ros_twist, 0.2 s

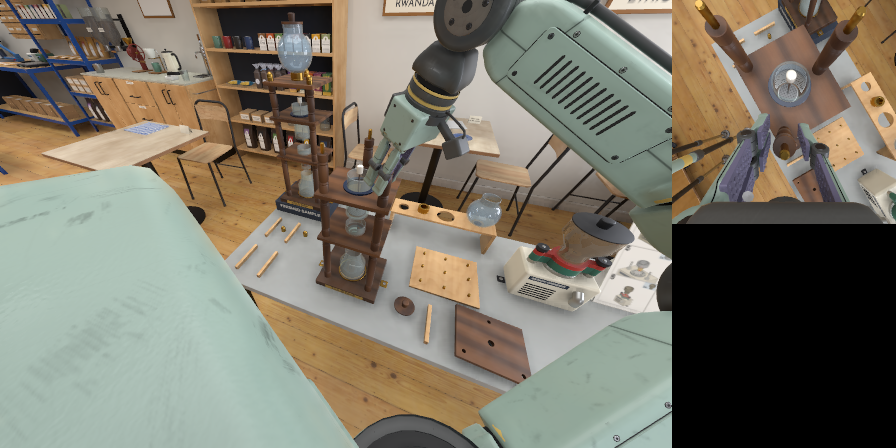R 534 278 398, 3 34 -94, 100 -8 0, 35. Base. Head 48 42. Camera 212 62 616, 50 55 -67, 74 -67 0

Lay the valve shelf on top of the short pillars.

twist: {linear: {x: -0.009, y: -0.125, z: 0.067}, angular: {x: 0.00, y: 0.01, z: -0.07}}
gripper: {position: 0.075}
cmd_vel: {linear: {x: 0.000, y: 0.000}, angular: {z: 0.00}}
head: {pan: 0.00, tilt: 0.00}
